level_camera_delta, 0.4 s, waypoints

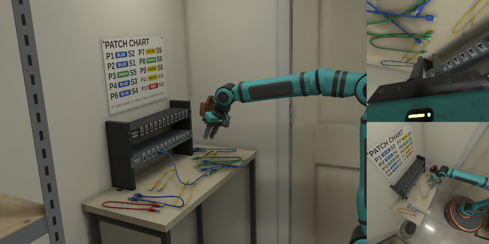R 87 449 1601, -37 87 33, -84 -15 -53, 23. Camera 599, -1 23 97, 100 6 0

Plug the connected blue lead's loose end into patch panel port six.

R512469430511517486500
